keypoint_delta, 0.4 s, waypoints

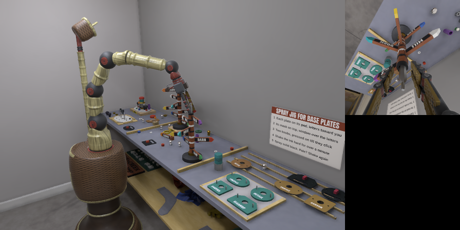R 88 428 1551, 36 93 -9, 26 0 97, 46. Base. Camera 761, -1 28 96, 100 5 0

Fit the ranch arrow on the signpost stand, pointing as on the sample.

R438475547503499499504499498 B500500500
